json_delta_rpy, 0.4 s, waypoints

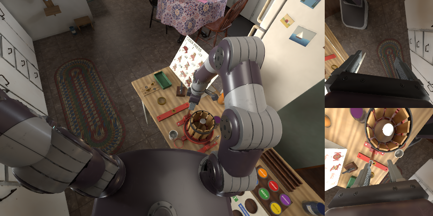R 433 -172 274, 0 0 -100, -93 36 0, 49. L 211 437 371, 0 0 -100, 1 100 0, 94. Base. Camera 9 1 965, 50 0 -87, -1 -100 0

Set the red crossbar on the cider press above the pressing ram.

{"right": {"position": {"x": 75.8, "y": 67.3, "z": -9.6}, "rotation": {"roll": -0.3, "pitch": 0.0, "yaw": 41.6}}, "left": {"position": {"x": -0.2, "y": 0.3, "z": -0.1}}, "base": {"forward": -0.2, "left": -0.1, "turn_left": 0.0}}
